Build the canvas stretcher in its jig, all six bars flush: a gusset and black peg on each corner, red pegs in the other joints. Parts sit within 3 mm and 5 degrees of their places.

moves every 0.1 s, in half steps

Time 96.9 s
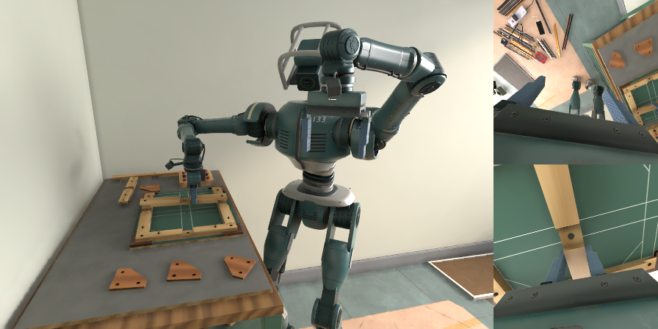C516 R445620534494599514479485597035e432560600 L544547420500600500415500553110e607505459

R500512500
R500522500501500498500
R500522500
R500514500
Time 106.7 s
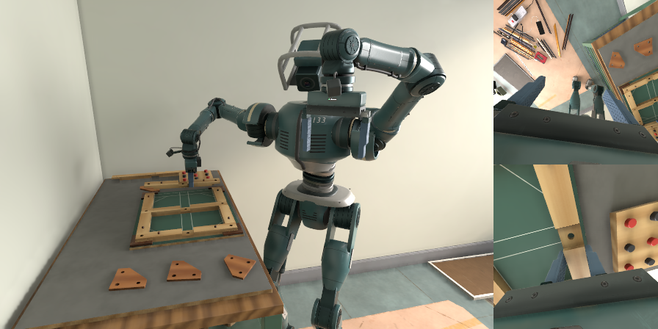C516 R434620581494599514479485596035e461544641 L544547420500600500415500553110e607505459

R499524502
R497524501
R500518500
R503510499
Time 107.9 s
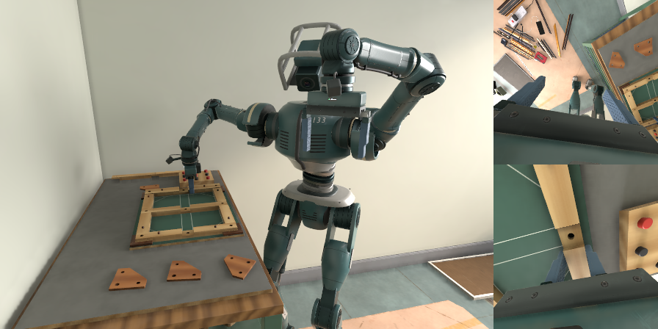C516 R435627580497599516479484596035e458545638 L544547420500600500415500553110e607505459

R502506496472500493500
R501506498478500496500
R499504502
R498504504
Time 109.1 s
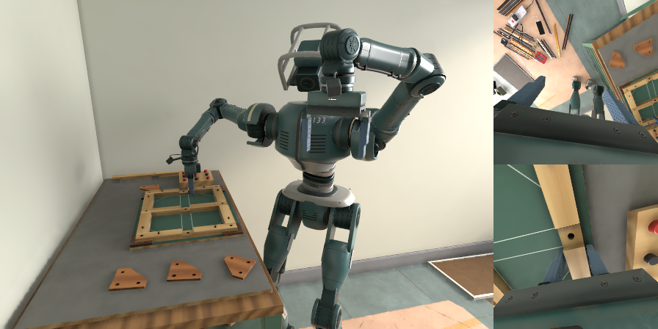C516 R435629581500600501478499598045e464545643 L544547420500600500415500553110e607506459

hold
R500498500
R500484500
R498466504
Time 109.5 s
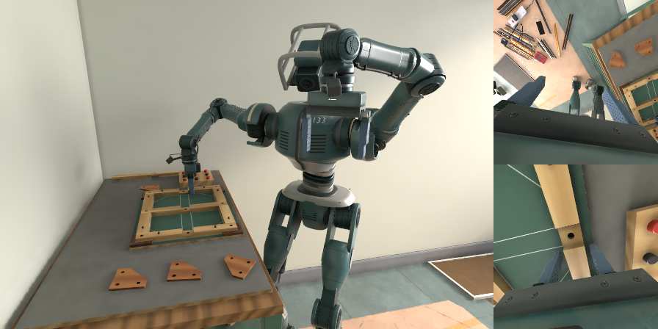C516 R434627581500600501478499598052e464545643 L544547420500600500415500553110e607506459

R487456518
R473456536
R458464557
R444470575e532500516
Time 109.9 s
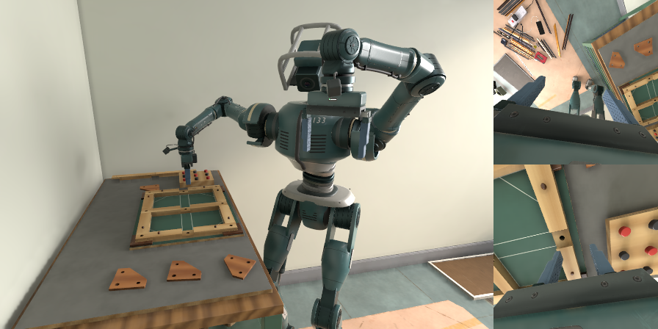C516 R429618588500600501478499598052e470543647 L544547420500600500415500553110e607506459

R436480582
R436488584
R437492585
R437494585e500504500
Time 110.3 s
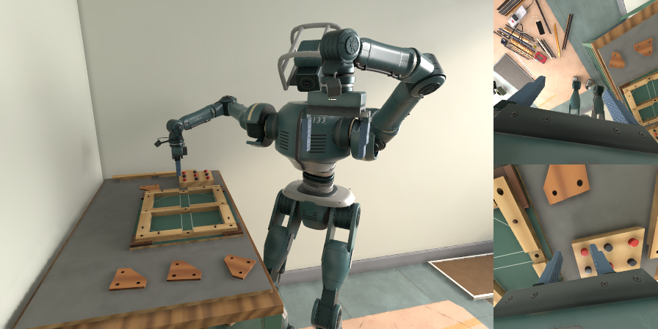C516 R417615604501600501478499598052e474542649 L544547420500600500415500553110e607506459

R436500582e492512498
R436502582e487512496
R436504584e476512490
R436508584e471512486
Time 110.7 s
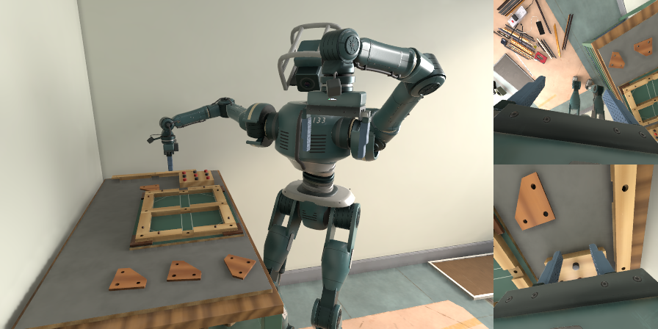C516 R402615625501600501478500598052e471545648 L544547420500600500415500553110e607506459

R436510582e462516481
R437510580e458520477
R445510569
R460510554
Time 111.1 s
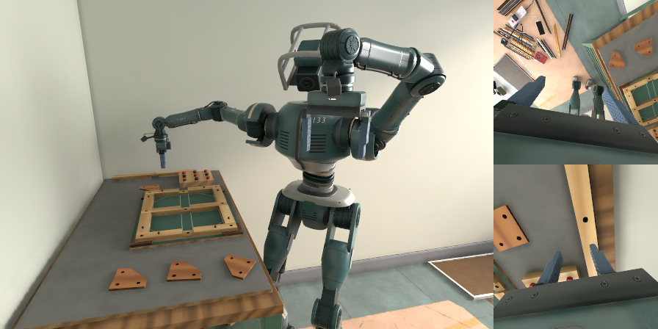C516 R389617642501600500478500598052e463549643 L544546420500600500415500553110e607506459

R474506534
R485502517
R493500505
hold
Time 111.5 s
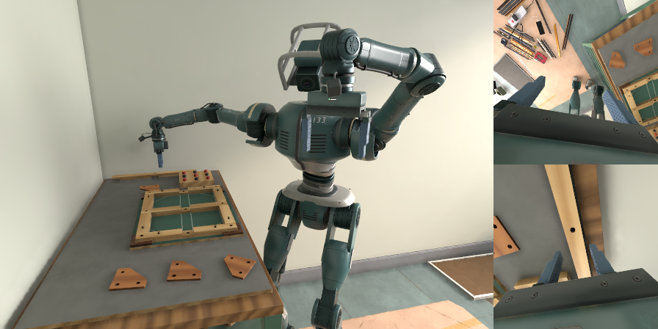C516 R385617647501600501478499598052e459550640 L544547420500600500415500553110e607506459

hold
hold
hold
R500524500
R500546500
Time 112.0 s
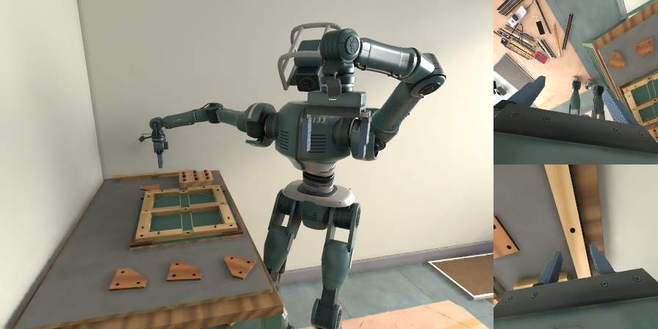C516 R385619647501600501478499598052e459550640 L544547420500600500415500553110e607506459

R500550500
R501542503
R501532503
R500524500
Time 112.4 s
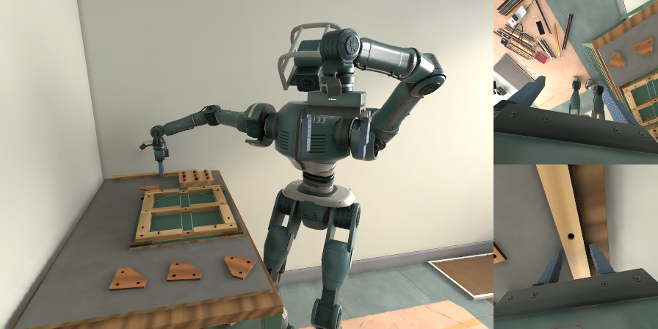C516 R385628648501600501478499598052e457553638 L544547420500600500415500553110e607506459

R500512500
R500504500
hold
hold
R500500500500500500460
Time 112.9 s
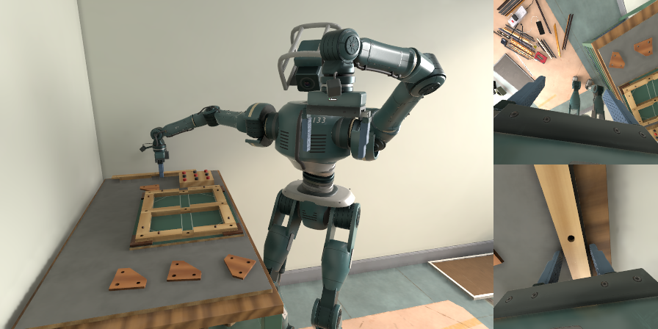C516 R385630647501600501478499598052e456553638 L544547420500600500415500553110e607506459

R500500500500500500460
R500500500500500500460
R500500500500500500460
hold
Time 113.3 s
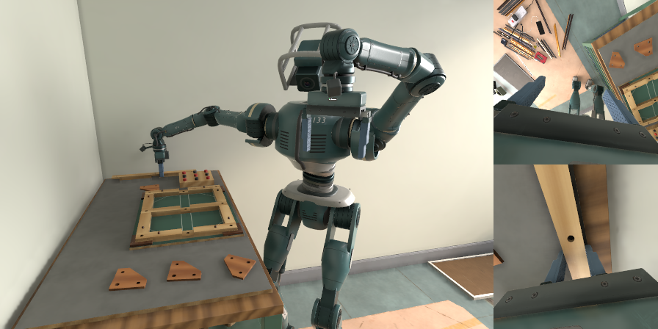C516 R385630647501600501478499598036e456553638 L544547420500600500415500553110e607506459

hold
R500496500
R500480500
R502462496500498500500e511496510
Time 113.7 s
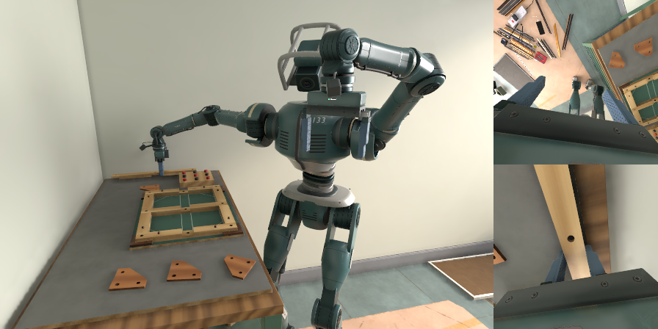C516 R385627647501600501478499598035e457553638 L544547420500600500415500553110e607506459

R510446480500490500500
R521438459500482500500
R532444436501472498500
R540458415500464496500
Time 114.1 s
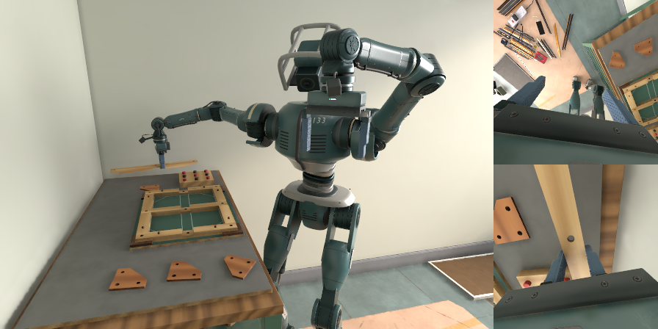C516 R390616636501600502462499593035e463548643 L544546420500600500415500553110e607506459

R546474404500460496500e522488513
R548486403498460495500e513496509
R547492403498460495500e505496503
R548494403498460495500e500500500
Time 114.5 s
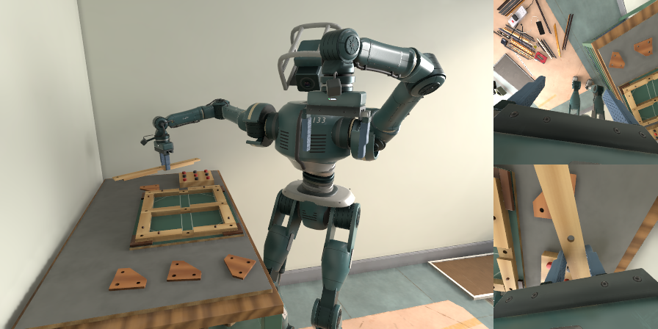C516 R400613615504600503436500577035e466546644 L544547420500600500415500553110e607506459

R548494403498460495500
R547496403498460495500
R546498404498460495500
R546500404496460494500
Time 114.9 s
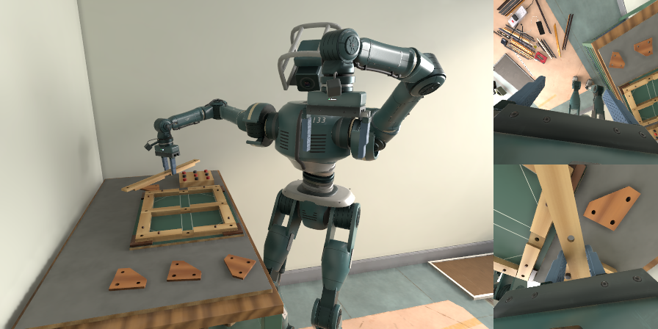C516 R409612597507600504418504557035e463546642 L544547420500600500415500553110e607505459

R547500403496460496500e469512478
R548502403496462496500e464516473
R547504403496462496500e457520465
R546506404496460494500
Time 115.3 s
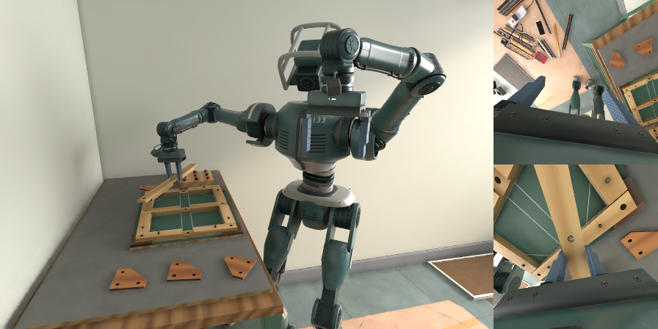C516 R420613575510599503405508531035e455549636 L544546420500600500415500553110e607505459

R546508404496460494500
R547508405496460496500
R547514405496460496500
R546520409496462496500
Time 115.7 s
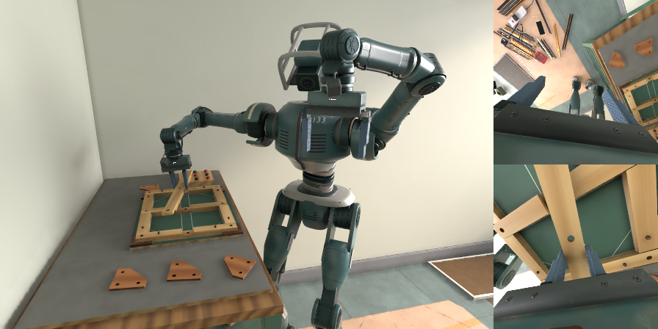C516 R430615555512599505401512500035e443553624 L544547420500600500415500553110e607505459

R538524420496468496500
R529520438496474496500
R518514464497482496500
R508508484498492499500
